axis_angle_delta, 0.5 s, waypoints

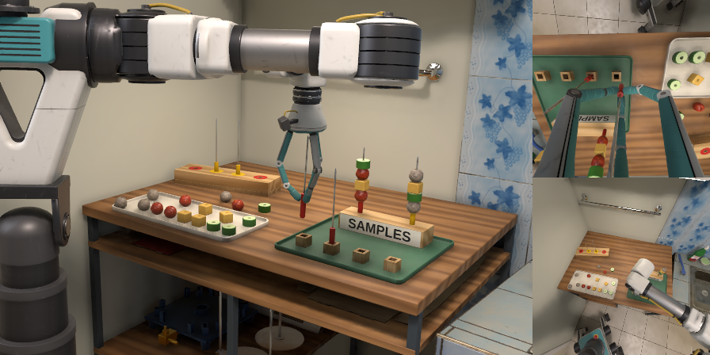R 271 -509 109, 0 0 -100, 94 33 0, 8, tips 0 -12 199, 8 5 198, -8 5 198. Base. Camera -1043 -327 501, 96 -7 -26, -7 -100 2

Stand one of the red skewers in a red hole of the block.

position: 12.0 2.0 6.4; rotation: 0.15 0.06 0.99 3.2; gripper: 0.0; thumb: 0.0 0.7 -0.2; index: -0.8 -0.5 -0.3; middle: 0.8 -0.5 -0.3
base: 0.0 0.0 0.0
